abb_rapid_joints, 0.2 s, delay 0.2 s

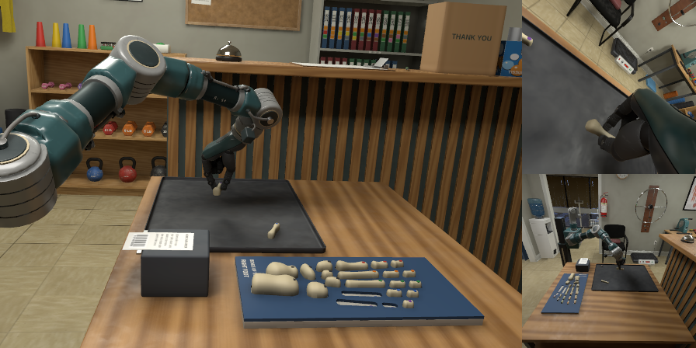R joints 116 17 122 59 -102 -95 -145, 566 -456 76, 20 -6 -98, 24 97 -1, 0, tips 15 35 124, 16 57 126, 6 44 66, -10 41 59, -21 41 53. Torso joints 503. Base. Camera -593 -414 413, 96 -12 -26, -11 -99 6
MoveAbsJ [115.8,17.0,122.4,58.9,-102.0,-94.7,-145.3], vmax, fine, tool0;
g_MoveTo 0.2;
Set_thumb [15.0,35.3,124.4];
Set_index [15.8,57.2,126.1];
Set_middle [6.5,43.8,66.3];
Set_ring [-9.7,40.9,59.2];
Set_little [-21.4,40.6,53.4];
Set_torso [503.2];
Set_base [0.0,0.0,0.0];

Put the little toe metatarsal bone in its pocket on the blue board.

MoveAbsJ [126.4,17.4,113.1,84.5,-101.8,-88.7,-150.2], vmax, fine, tool0;
g_MoveTo 0.5;
Set_thumb [15.1,41.9,122.7];
Set_index [16.8,50.2,124.1];
Set_middle [6.4,43.7,66.1];
Set_ring [-9.8,41.1,59.0];
Set_little [-21.0,40.6,53.3];
Set_torso [501.5];
Set_base [-0.1,0.0,0.0];
